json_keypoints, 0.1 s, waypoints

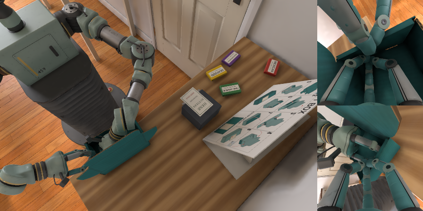R 541 -87 69, 18 82 -54, -10 -53 -84, 7, tips 0 -15 149, 7 -6 143, -7 -7 143. L 574 -66 16, 4 -68 -74, -100 2 -7, 0, tips 0 5 145, 6 -3 147, -3 -5 145. Base. Camera 854 57 804, -37 23 -90, 65 76 -7
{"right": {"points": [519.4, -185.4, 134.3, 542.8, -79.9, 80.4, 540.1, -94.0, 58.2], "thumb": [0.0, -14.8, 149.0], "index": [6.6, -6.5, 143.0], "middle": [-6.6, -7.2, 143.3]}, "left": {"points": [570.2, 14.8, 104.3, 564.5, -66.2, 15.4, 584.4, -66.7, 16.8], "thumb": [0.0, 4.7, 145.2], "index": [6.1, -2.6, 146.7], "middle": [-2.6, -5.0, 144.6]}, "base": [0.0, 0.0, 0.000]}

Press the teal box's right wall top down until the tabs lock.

{"right": {"points": [521.8, -183.0, 124.9, 543.6, -80.3, 65.9, 541.2, -91.3, 49.3], "thumb": [0.0, -6.8, 144.7], "index": [2.6, 2.8, 144.3], "middle": [-3.6, 4.8, 143.8]}, "left": {"points": [570.4, 12.9, 91.8, 545.1, -66.5, 0.9, 601.5, -68.1, 4.2], "thumb": [0.0, -19.8, 127.6], "index": [-27.5, 15.6, 116.6], "middle": [24.8, 14.4, 118.1]}, "base": [-0.1, -0.1, 0.000]}
